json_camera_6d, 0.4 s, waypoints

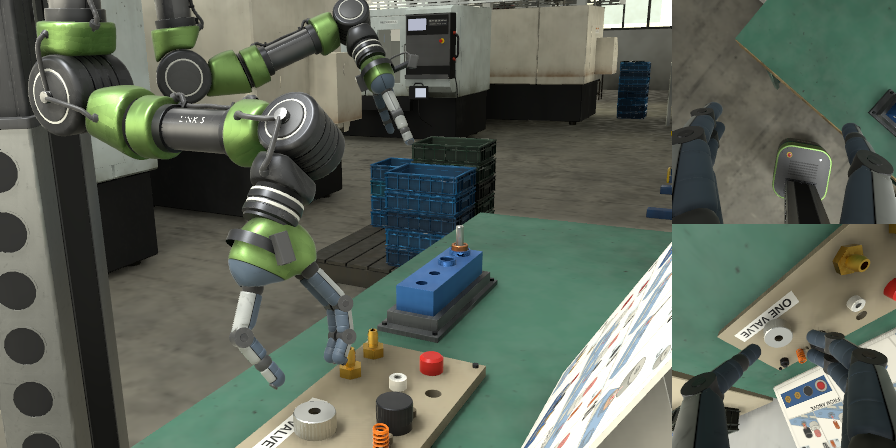R -32 140 699, 30 95 0, 87 -27 41, 50, tips 0 -34 145, 12 33 147, -12 33 147. L 127 -184 1343, 40 86 31, 9 30 -95, 126, tips 0 75 145, 12 -74 147, -12 -74 147. Base. Camera 397, -3 -96 -26
{"right": {"position": [-0.032, 0.140, 0.699], "rotation": [-0.388, 0.125, 0.913, 0.873, -0.269, 0.407], "gripper": 0.050, "thumb": [0.000, -0.034, 0.145], "index": [0.012, 0.033, 0.147], "middle": [-0.012, 0.033, 0.147]}, "left": {"position": [0.127, -0.184, 1.343], "rotation": [0.913, -0.407, -0.040, 0.091, 0.299, -0.950], "gripper": 0.126, "thumb": [0.000, 0.075, 0.145], "index": [0.012, -0.074, 0.147], "middle": [-0.012, -0.074, 0.147]}, "base": [0.000, 0.000, 0.000]}

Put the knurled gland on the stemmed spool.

{"right": {"position": [-0.036, 0.143, 0.689], "rotation": [-0.455, 0.150, 0.878, 0.842, -0.249, 0.479], "gripper": 0.050, "thumb": [0.000, -0.034, 0.145], "index": [0.012, 0.033, 0.147], "middle": [-0.012, 0.033, 0.147]}, "left": {"position": [0.127, -0.184, 1.343], "rotation": [0.913, -0.405, -0.044, 0.087, 0.298, -0.951], "gripper": 0.126, "thumb": [0.000, 0.075, 0.145], "index": [0.012, -0.074, 0.147], "middle": [-0.012, -0.074, 0.147]}, "base": [0.000, 0.000, 0.000]}
